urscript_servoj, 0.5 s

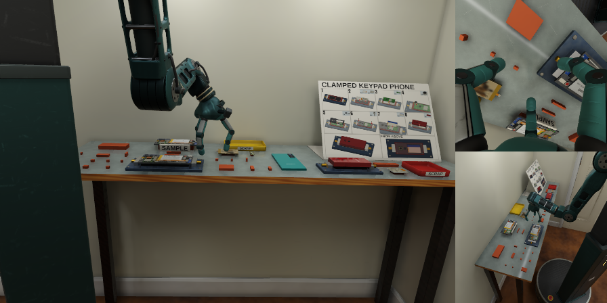R joints -41 7 98 -39 -94 -112, 386 180 53, -3 -2 -100, -83 56 1, 90, tips 0 -53 152, 46 27 152, -47 27 152. Torso joints 710. Base. Camera -163 -530 296, 64 72 -28, 75 -66 3
servoj([-0.7242, 0.1236, 1.7112, -0.6724, -1.6399, -1.9557])
rq_move(99)
set_thumb([0.000, -0.053, 0.152])
set_index([0.046, 0.027, 0.152])
set_middle([-0.047, 0.027, 0.152])
set_torso([0.710])
set_base([0.000, 0.000, 0.0000])

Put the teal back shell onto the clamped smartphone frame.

servoj([-0.4098, 0.3015, 1.5005, -0.6343, -1.5390, -1.8915])
rq_move(97)
set_thumb([0.000, -0.054, 0.152])
set_index([0.047, 0.028, 0.152])
set_middle([-0.047, 0.028, 0.152])
set_base([0.000, 0.000, 0.0001])
